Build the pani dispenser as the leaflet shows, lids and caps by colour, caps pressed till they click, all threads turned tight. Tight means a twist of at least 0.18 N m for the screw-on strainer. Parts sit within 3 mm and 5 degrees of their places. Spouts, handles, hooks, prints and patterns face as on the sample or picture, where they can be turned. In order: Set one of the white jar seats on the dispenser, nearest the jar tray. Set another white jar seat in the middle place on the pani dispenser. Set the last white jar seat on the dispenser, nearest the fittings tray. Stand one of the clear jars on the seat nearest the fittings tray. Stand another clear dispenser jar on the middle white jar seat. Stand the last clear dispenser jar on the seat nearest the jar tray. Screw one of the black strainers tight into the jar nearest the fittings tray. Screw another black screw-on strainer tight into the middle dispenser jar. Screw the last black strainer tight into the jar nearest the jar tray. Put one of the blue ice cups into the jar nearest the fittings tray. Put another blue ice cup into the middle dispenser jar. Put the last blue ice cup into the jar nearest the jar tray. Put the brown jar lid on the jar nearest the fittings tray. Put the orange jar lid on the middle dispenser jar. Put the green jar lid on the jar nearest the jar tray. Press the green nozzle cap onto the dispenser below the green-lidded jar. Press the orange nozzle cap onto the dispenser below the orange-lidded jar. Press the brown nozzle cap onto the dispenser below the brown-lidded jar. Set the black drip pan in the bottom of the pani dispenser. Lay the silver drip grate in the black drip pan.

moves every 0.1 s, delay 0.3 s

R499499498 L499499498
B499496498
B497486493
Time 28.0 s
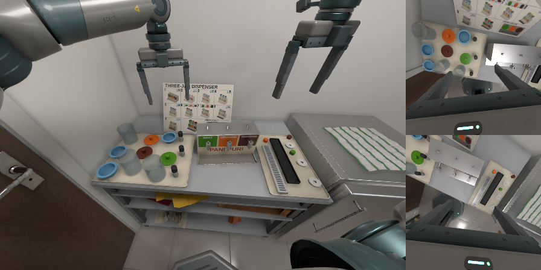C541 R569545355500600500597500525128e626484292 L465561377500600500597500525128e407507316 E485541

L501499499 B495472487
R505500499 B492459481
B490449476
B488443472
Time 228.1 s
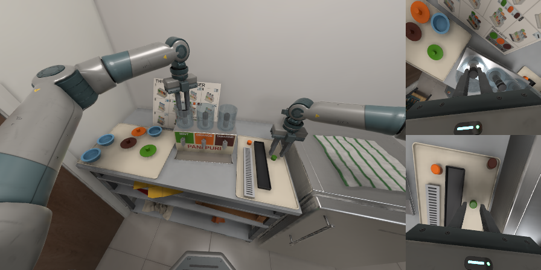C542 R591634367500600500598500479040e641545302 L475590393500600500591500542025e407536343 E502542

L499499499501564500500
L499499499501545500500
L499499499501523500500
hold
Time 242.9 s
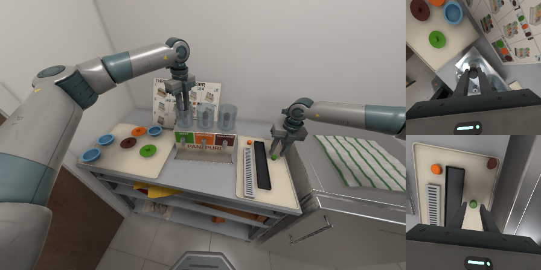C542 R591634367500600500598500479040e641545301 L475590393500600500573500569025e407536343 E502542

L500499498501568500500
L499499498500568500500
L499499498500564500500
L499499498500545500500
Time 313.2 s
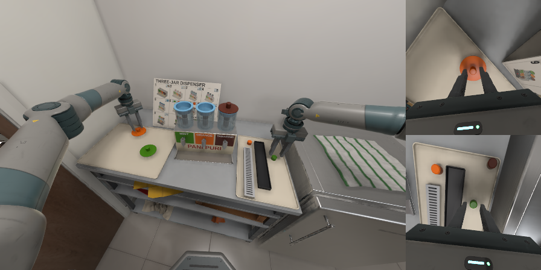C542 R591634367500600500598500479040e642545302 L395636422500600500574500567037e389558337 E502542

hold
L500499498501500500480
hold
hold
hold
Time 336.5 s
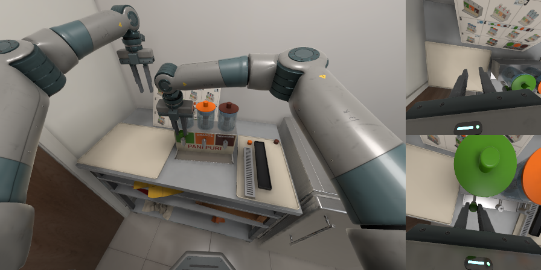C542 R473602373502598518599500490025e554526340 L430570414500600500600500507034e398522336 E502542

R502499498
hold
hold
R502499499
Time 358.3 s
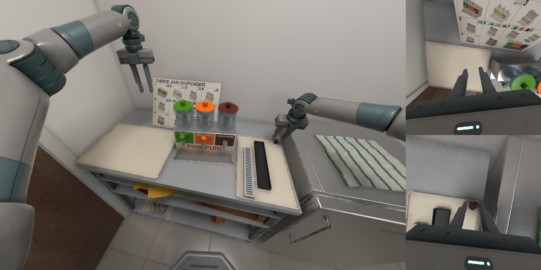C542 R607633397506597525598500479039e639548305 L430570414500600500600500507034e398522336 E502542

hold
hold
hold
hold
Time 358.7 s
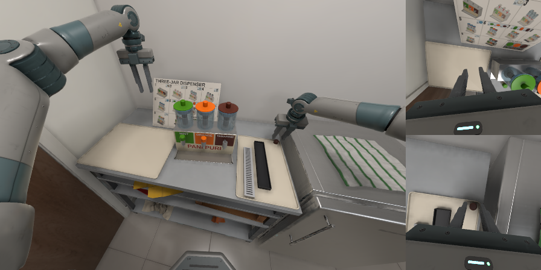C542 R606633397506597525598500479039e639548305 L430570414500600500600500507034e398522336 E502542

hold
R500500498495500501500
R500502498490500502500
R499503498485500503500
R499505498483500504500
R499508497485500503500
R499511497489500502500
R499512498494500501500
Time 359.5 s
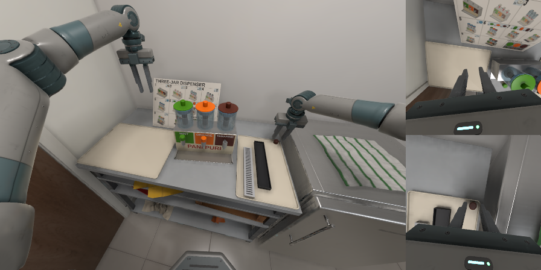C542 R606634397503599516598500479039e635548309 L430570414500600500600500507034e398522336 E502542

R499510499
R500507499
hold
hold
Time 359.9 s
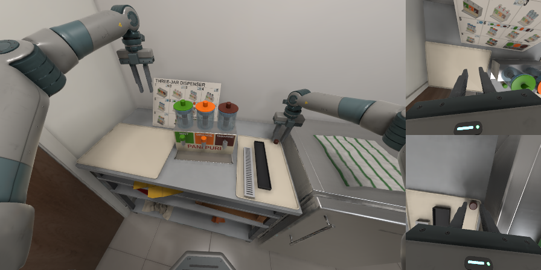C542 R606637396500600500598500479039e629551315 L430570414500600500600500507034e398522336 E502542

R499498499500500500461
hold
hold
hold
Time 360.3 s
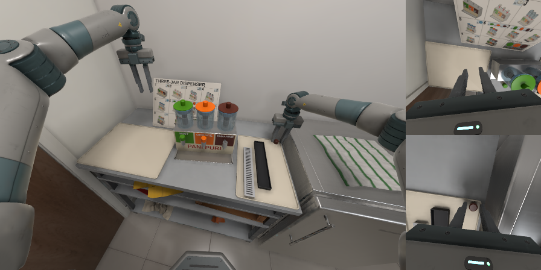C542 R606640396500600500598500479039e628552316 L430570414500600500600500507034e397522336 E502542

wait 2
R498492498
R494483496e499490501 Le505502503
R482472490501499500500
R469465483
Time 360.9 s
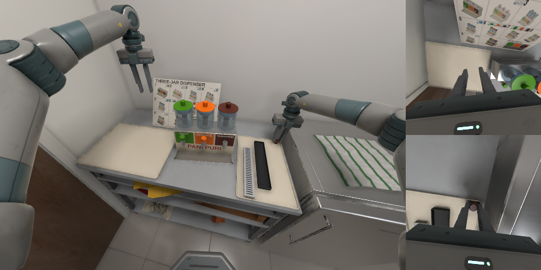C542 R606639396500600500598500479025e628552316 L430570414500600500600500507034e398522336 E502542

R457464477500499500500
R451466474499499500500
R447469473499498500500
R446470472e491482506
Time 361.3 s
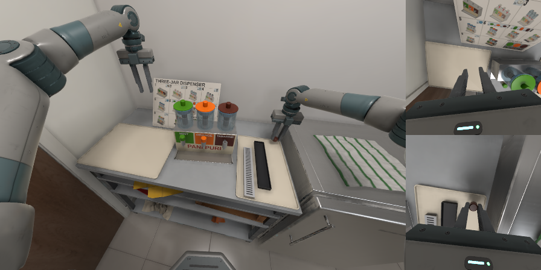C542 R599630393500600501598500480025e630547314 L430570414500600500600500507034e397522336 E502542

R445469473499498501500e488481508
R445469473e485481510
R445469474499498501500e482482512
R445470476e479483514
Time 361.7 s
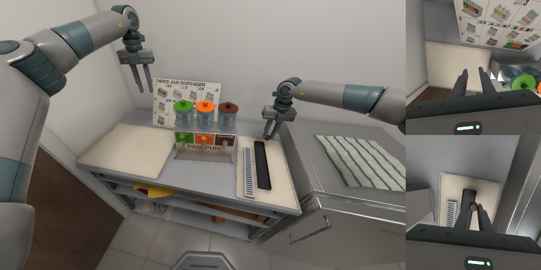C542 R581620384500600501598500481025e630540314 L430570414500600500600500507034e398522336 E502542

R444470477500498500500e476482515
R443471478500498500500e472482517
R441475479500498500500e467483519
R440480481499497500500e463486521
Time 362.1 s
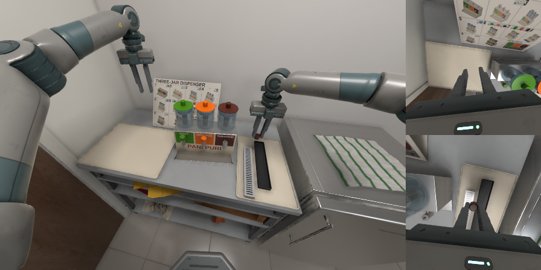C542 R562609376500600500599500483025e625533317 L430570414500600500600500507034e398522336 E502542

R439489485499497501500e459491523
R441496489499497501500
R452500494500497501500
R466501497
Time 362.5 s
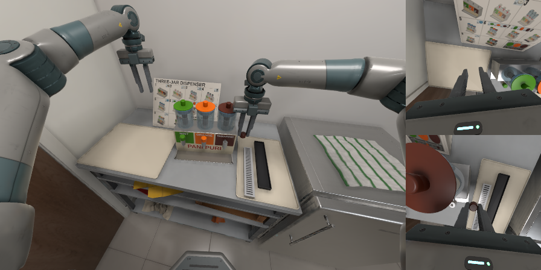C542 R541601369501600500599499486025e614526323 L430570414500600500600500507034e398522336 E502542

R482500499
hold
hold
hold
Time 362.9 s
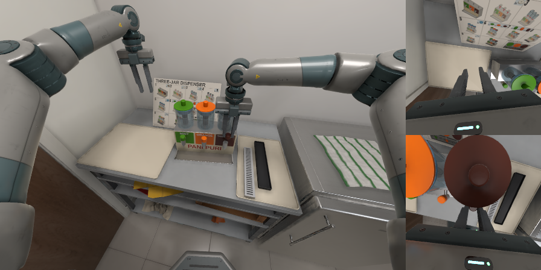C542 R525601367500600500599500489025e602525330 L430570414500600500600500507034e398522336 E502542

hold
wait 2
R501500499
R502500499
hold
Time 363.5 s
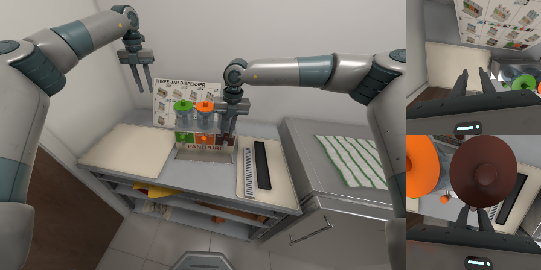C542 R524601367500600500599500489025e600525330 L430570414500600500600500507034e398522336 E502542

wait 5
R500501498
R500504498
R501508498
R501510499
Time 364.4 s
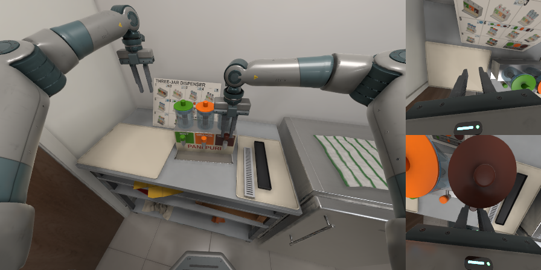C542 R524601367500600500599500489025e601525330 L430570414500600500600500507034e398522336 E502542

R501511499
R500511499
R500511499
R500511499
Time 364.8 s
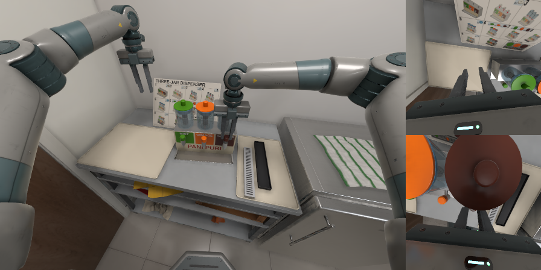C542 R524604367500600500599500489025e601526331 L430570414500600500600500507034e398522336 E502542

R500511499
R500511499
R500513498
R500516498
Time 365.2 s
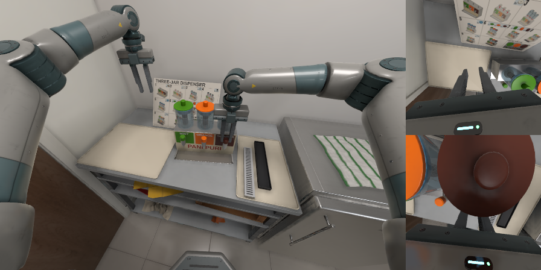C542 R524608367500600500599500489025e601529331 L430570414500600500600500507034e398522336 E502542

hold
R501517498
hold
hold
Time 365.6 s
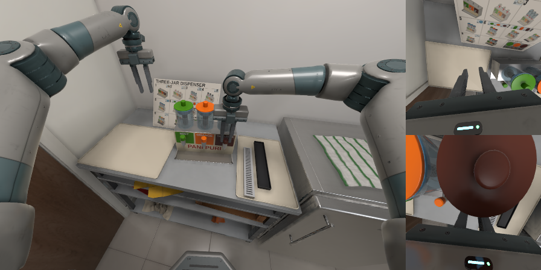C541 R524609368500600500599500489025e601530333 L430570414500600500600500507034e398522337 E502542

R501512498e497503502
R501507498
R501502498
R500498498
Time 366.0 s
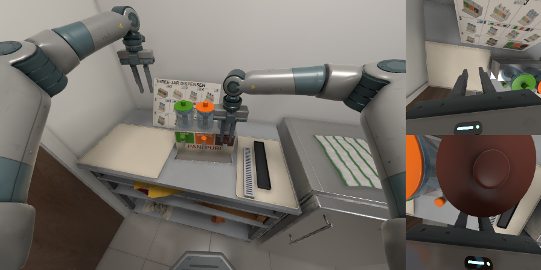C541 R524608368500600500599501489025e601530333 L430570414500600500600500507034e398522338 E502542

R500497498
hold
hold
hold
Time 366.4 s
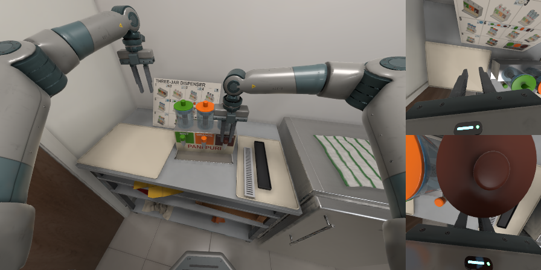C542 R524608367500600500599500489025e601529331 L430570414500600500600500507034e398522337 E502542

hold
R500497498500500500514
hold
hold
hold
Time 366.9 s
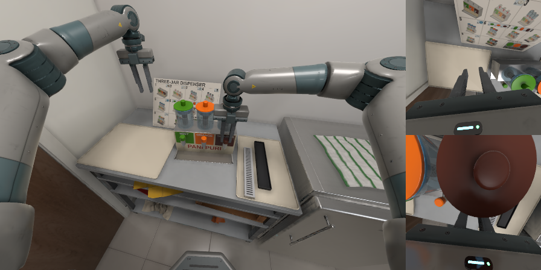C542 R524608367500600500599500489025e601528331 L430570414500600500600500507034e398522336 E502542

hold
hold
hold
hold
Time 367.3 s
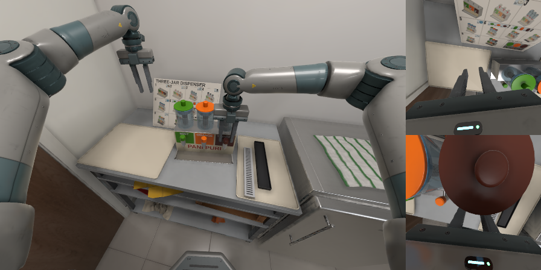C542 R524608367500600500599500489039e601528331 L430570414500600500600500507034e398522336 E502542

R501491499
R503482499500500500493
R512469498500502500500
R524464496500504500494
R542474496500505500500
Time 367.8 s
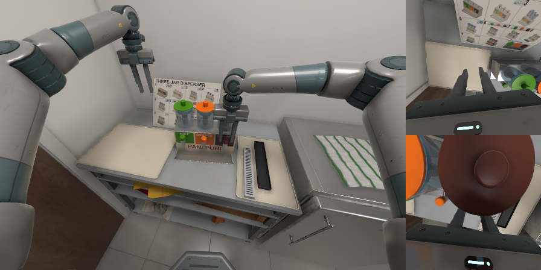C542 R524607367500600500599500489039e601528331 L430570414500600500600500507034e398522336 E502542

R555492498500505500496e540500477
R563511500500504499500
R563522502500503499500
R561528503500503499500
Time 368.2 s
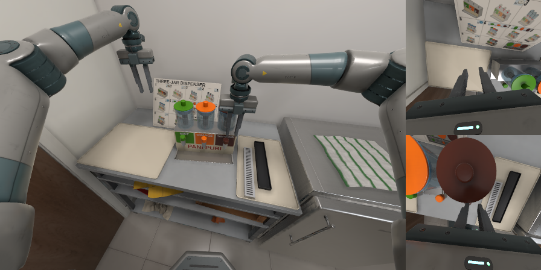C542 R531597366500600500599500486025e607523327 L430570414500600500600500507034e398522336 E502542

R559532504500502500495
R558534504500502500500e532522478
R557535504500502500500
R552537505
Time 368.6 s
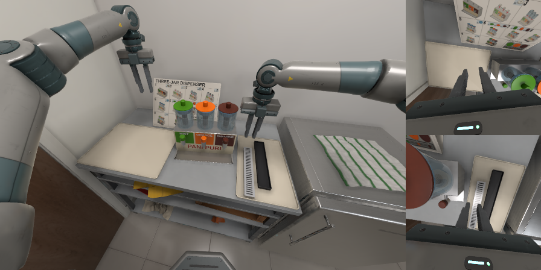C542 R553603367500600500598500481021e622528318 L430570414500600500600500507034e398522336 E502542

R546539504
R532535503500501499500
R518527501
R506515500
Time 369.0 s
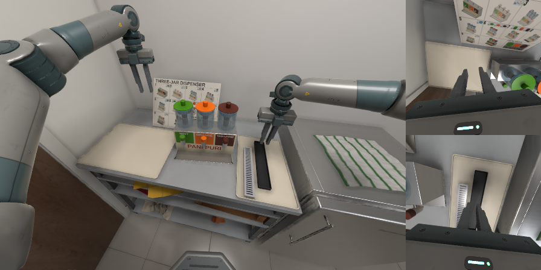C542 R573615369500600500598500479016e633536309 L430570414500600500600500507034e398522336 E502542

hold
hold
hold
hold
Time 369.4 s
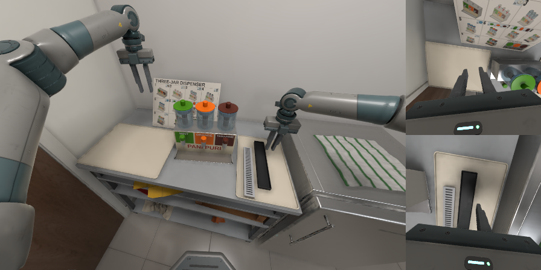C542 R582626370500600499598500478016e637542307 L430570414500600500600500507034e398522336 E502542

hold
hold
hold
R499499499
hold
R499499499
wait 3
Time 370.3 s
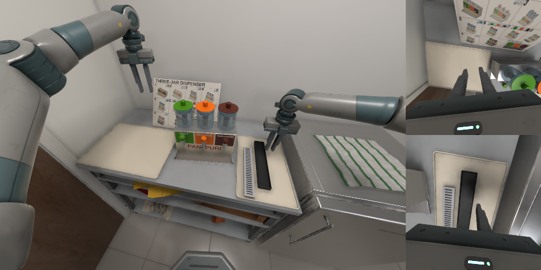C542 R581626370500600500598500478016e637542307 L430570414500600500600500507034e398522336 E502542

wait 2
R499506498
R498514498
R498526498
R499532499e496515506
R500529499e497511504
R500521498
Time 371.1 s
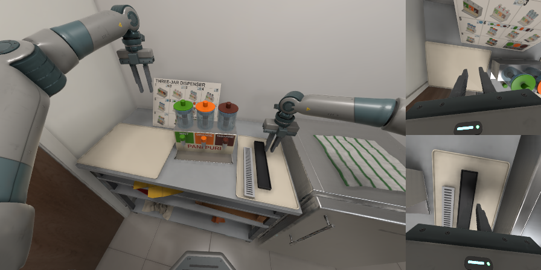C542 R581629369500600500598500478016e637543307 L430570414500600500600500507034e398522337 E502542

R500511499501500500500
hold
hold
R500499499500500500484
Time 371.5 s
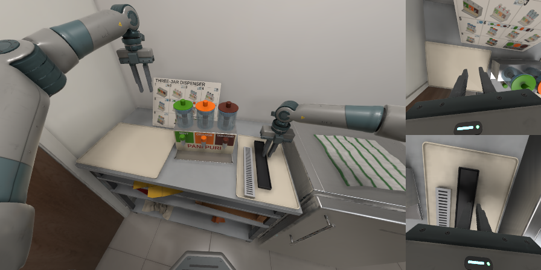C542 R581638369500600500598500478016e636546308 L430569414500600500600500507034e398522336 E502542

hold
hold
hold
hold
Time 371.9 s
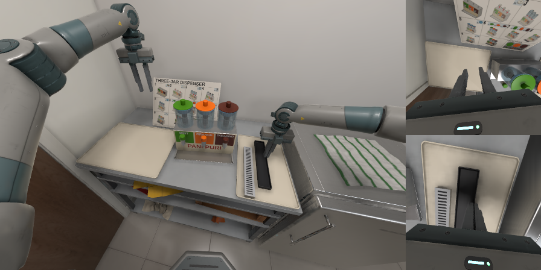C542 R581639369500600500598500478002e636547309 L430569414500600500600500507034e398522336 E502542

hold
R499490499
R498481498
R490467493500504501500
R481461485500508501500
R468468475500514501500
R457483468500519501500
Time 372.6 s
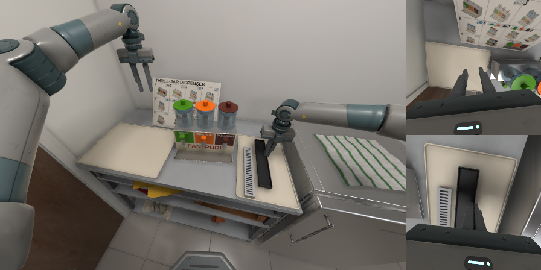C542 R581635369500600500598500478001e636546308 L430569414500600500600500507034e398522336 E502542

R451496466500522501500e488495513
R450500467500523502500e483496517
R451501470500523502500
R452502473501524502500
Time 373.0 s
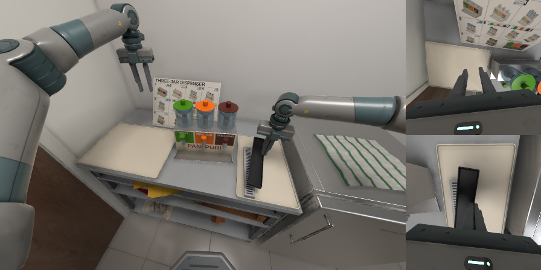C542 R569626361499600501592501461001e636541308 L430569414500600500600500507034e398522337 E502542

R454501477501524502500
R455501479501524502500
R457501483501523502500
R457501485501523502500e470499523
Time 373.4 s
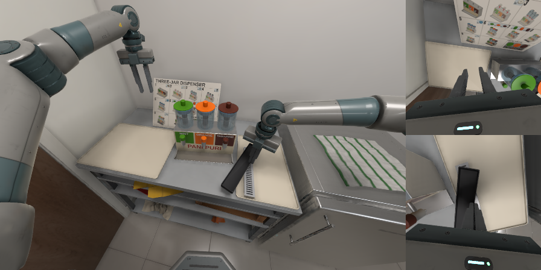C542 R552628351498600503577503436001e630540314 L430570414500600500600500507034e398522337 E502542

R459501489501524502500
R460501492502524502500
R461503496502524501500
R463505499502523501500
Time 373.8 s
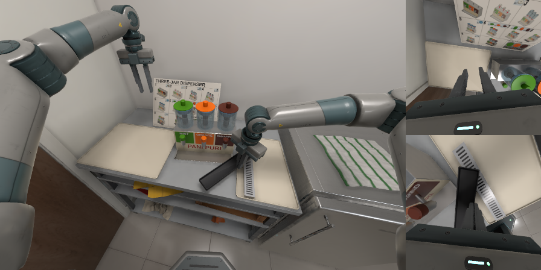C542 R537628345498600505556505417001e620541322 L430570414500600500600500507034e398522336 E502542

R464507502502523501500
R466509504502523501500
R467510507502524501500
R468511510502523501500e464509515
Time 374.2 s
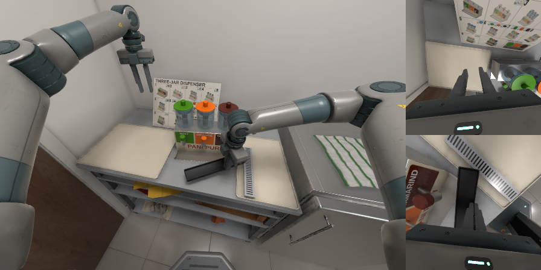C542 R523630345499600507530507405001e608541330 L430570414500600500600500507034e398522336 E502542

R472510511502520501500
R478508510502516501500
R487504506501510501500
hold
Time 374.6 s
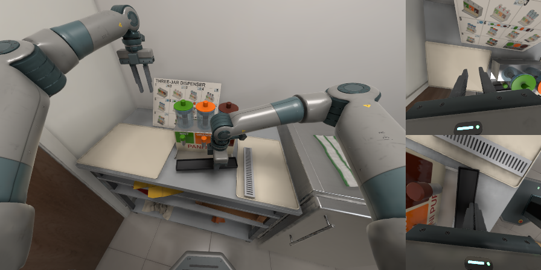C542 R512634348501600509501509400001e595545336 L430570414500600500600500507034e398522336 E502542

hold
hold
hold
hold
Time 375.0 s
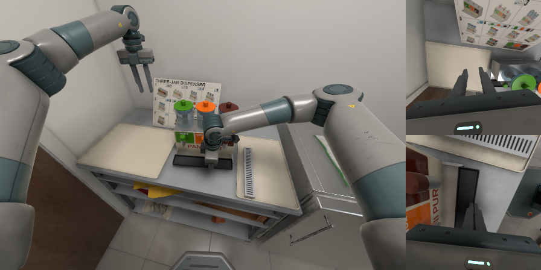C542 R507636350501599510490510401001e588546339 L430570414500600500600500507034e398522336 E502542

hold
hold
hold
R502499499
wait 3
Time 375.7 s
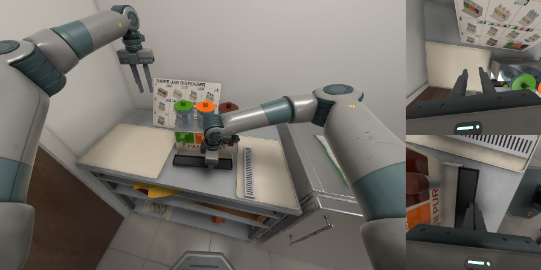C542 R507636350501599510490510401001e588546339 L430570414500600500600500507034e398522336 E502542

R500505500
R501510502
R502511509501501500500
R503506517
R503502523
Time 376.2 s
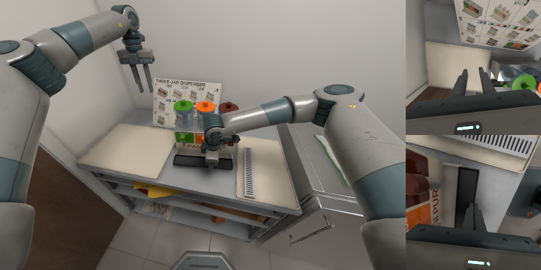C542 R508636350501599510490510401001e589546339 L430570414500600500600500507034e398522336 E502542

R503500524
R503500521
R502500516
R502500512
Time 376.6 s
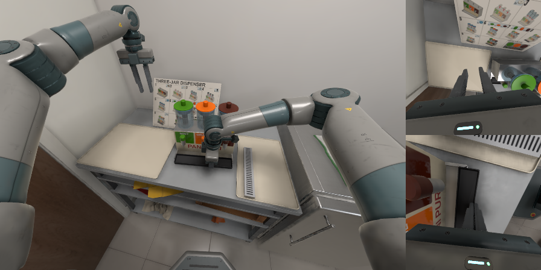C542 R508639355501599511489511401001e588549339 L430570414500600500600500507034e398522336 E502542

R501500509
R501499506
hold
hold
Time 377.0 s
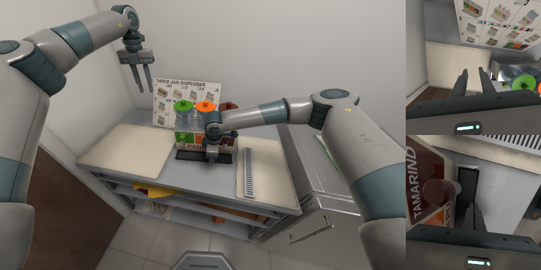C542 R509640362501599511489511401001e588549339 L430570414500600500600500507034e398522336 E502542

hold
R501499499500500500511
hold
hold
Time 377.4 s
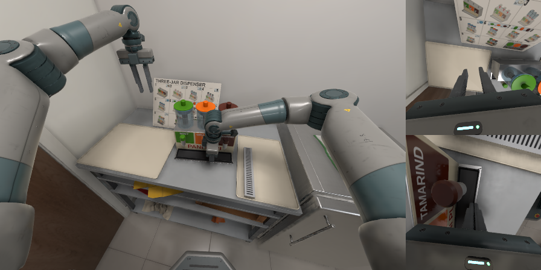C542 R509640363501599511489511401001e588550339 L430570414500600500600500507034e398522336 E502542

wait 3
R500492498
R500484494
R499473482
R501469471500498500504e505478497
